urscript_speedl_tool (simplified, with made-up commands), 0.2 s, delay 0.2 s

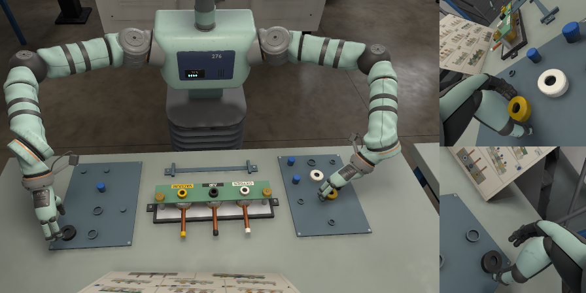R -383 704 351, 0 100 0, 20 0 -98, 53, tips 13 6 104, 20 72 106, 5 73 105. L 346 751 484, 0 100 0, 86 0 51, 54, tips 13 -6 105, 20 -73 106, 6 -72 105. Base. Camera 771, 2 75 66, 100 -2 0

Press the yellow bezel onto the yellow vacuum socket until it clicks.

right: speedl(in_tool([-0.001, 0.001, -0.001, 0.00, 0.00, 0.00]), a=5)
right: rq_move(86)
right: set_thumb([0.000, 0.000, 0.000])
right: set_index([0.000, 0.000, 0.000])
right: set_middle([0.000, 0.000, 0.000])
left: speedl(in_tool([0.000, 0.000, 0.000, 0.00, 0.00, 0.00]), a=5)
left: rq_move(109)
left: set_thumb([0.000, 0.000, 0.000])
left: set_index([0.000, 0.000, 0.000])
left: set_middle([0.000, 0.000, 0.000])
set_base([0.000, 0.000, 0.00])
